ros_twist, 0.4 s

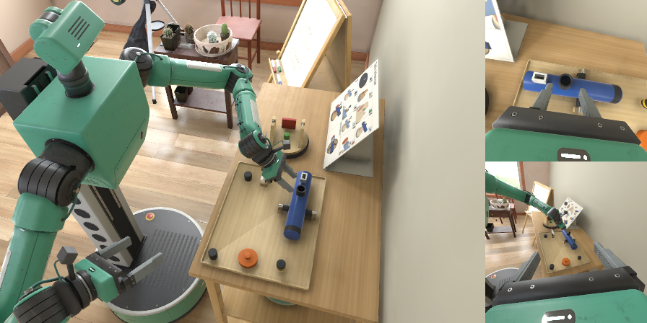R 369 -373 406, 45 84 -30, 87 -34 35, 110. L 651 106 117, 67 -4 -74, -5 -100 0, 54. Base. Camera 690 -663 1100, -18 63 -75, 97 23 -4

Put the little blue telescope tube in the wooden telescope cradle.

right_twist: {linear: {x: 0.000, y: 0.000, z: 0.000}, angular: {x: 0.00, y: 0.00, z: 0.00}}
right_gripper: {position: 0.110}
left_twist: {linear: {x: 0.009, y: 0.000, z: -0.009}, angular: {x: 0.01, y: -0.02, z: -0.02}}
left_gripper: {position: 0.054}
cmd_vel: {linear: {x: 0.000, y: 0.000}, angular: {z: 0.000}}
